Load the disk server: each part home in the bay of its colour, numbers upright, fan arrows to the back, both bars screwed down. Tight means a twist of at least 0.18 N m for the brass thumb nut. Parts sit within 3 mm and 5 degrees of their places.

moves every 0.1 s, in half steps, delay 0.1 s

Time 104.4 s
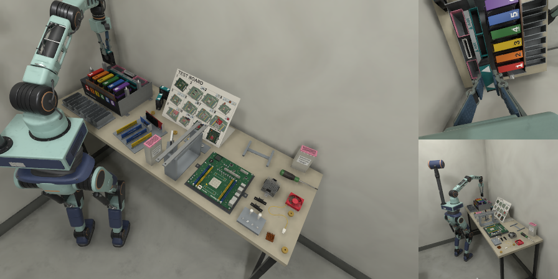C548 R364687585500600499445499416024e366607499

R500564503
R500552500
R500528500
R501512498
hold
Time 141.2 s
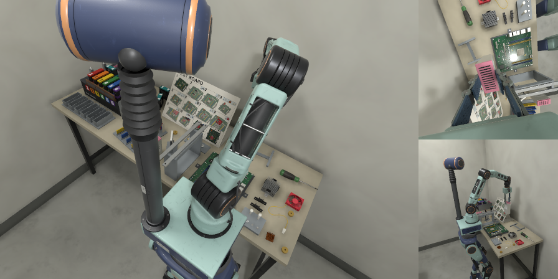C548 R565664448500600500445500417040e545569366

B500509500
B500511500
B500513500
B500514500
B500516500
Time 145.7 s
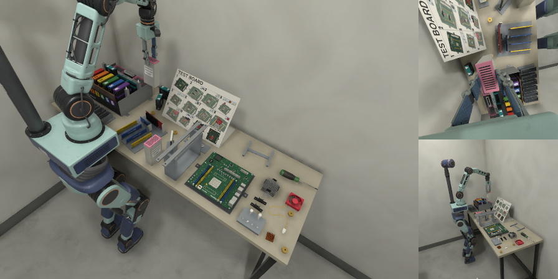C548 R437664535500600500444500417040e418569452

B500530499
B500529500
B500528500
B500526500
B500524500
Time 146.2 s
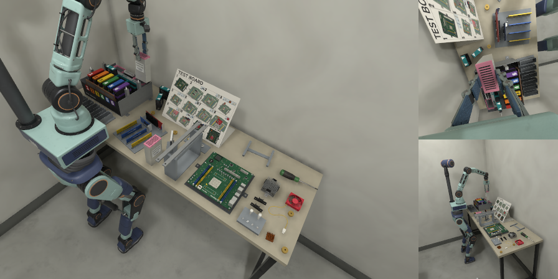C548 R424664544500600500444500417040e404569461

B500523500
B500522500
B501520500
B501518500
B500516500
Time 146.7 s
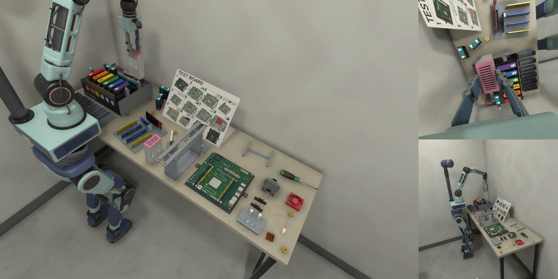C548 R414664550500600500444500417040e394569468

B500515500
B500513500
B500511499
B500510499
B500508500
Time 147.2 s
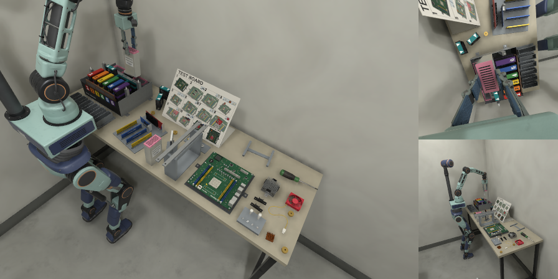C548 R408664554500600500444500417040e388569473

B500506500
B500504500
hold
hold
hold
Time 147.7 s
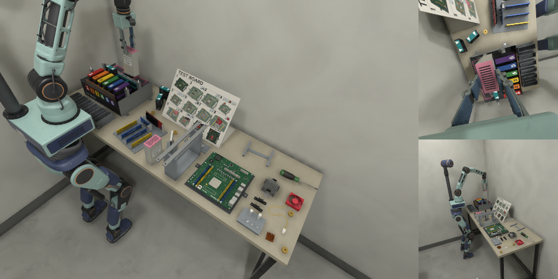C548 R406664556500600500444500417040e385569474

R499488502
R493482509
R475486532
R457494555
R438500579
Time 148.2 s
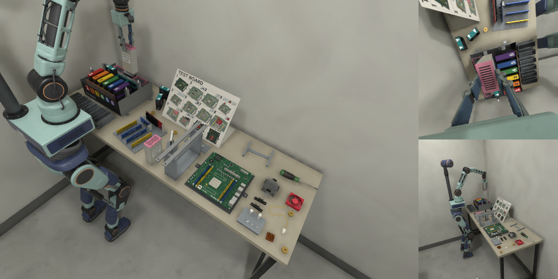C548 R403662560500600499444500417040e385570476

R426502595
R421506601
R423508602
R425516596e479564585
R431524588e476568580
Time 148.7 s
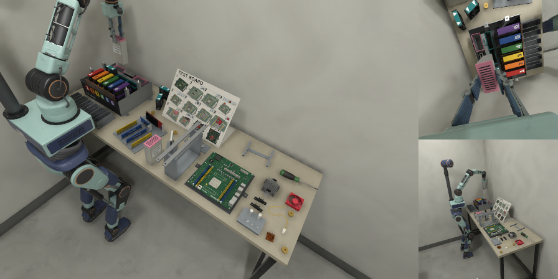C548 R383664586500600499444499417040e382582498

R446536569
R463542547
R483534525
R497522508
R501510498
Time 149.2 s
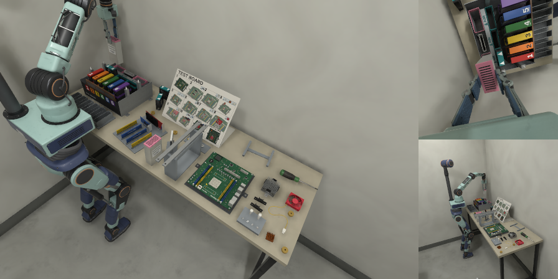C548 R372674601500600499444500417040e376597513

hold
hold
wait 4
R501494498
hold
hold
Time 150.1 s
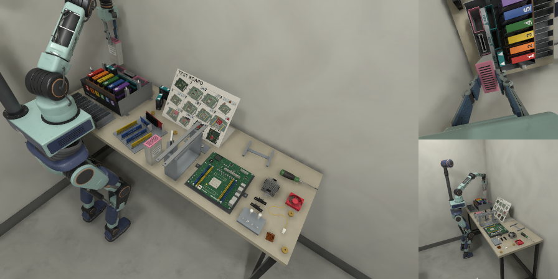C548 R372675600500600500444500417040e376597513

hold
R498498499497500498500
R500498497495498493500
R500500497495498493500
R500498497495498496500
R501498498497498498500
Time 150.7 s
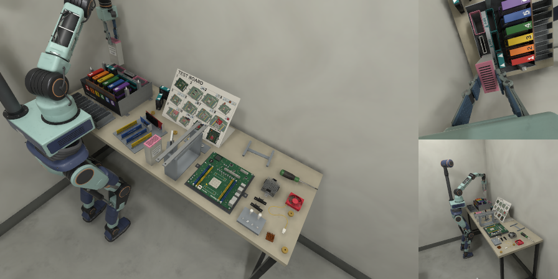C548 R372676600504600497444499417040e375598515

hold
hold
hold
hold
R498508499
R498522499
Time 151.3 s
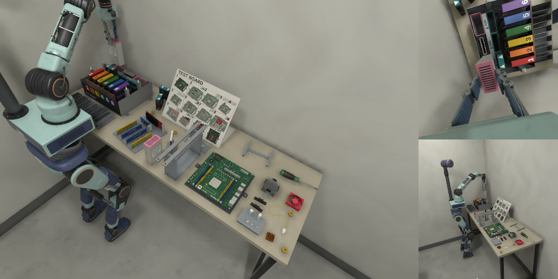C548 R372676600505600495445499416040e374599516

R500538500498500499500
R502546501
R500544500
R498534499
R500526497
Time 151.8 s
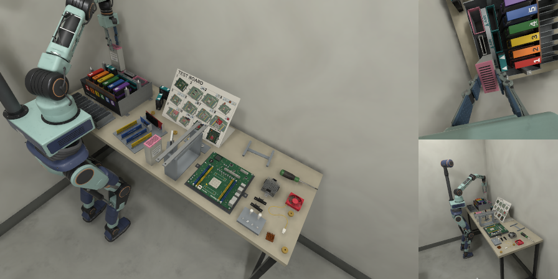C548 R372687600505600495445498416040e374602517

R498536499
R497552500
R496572502
R492598504e507528513
R492618504e510534516
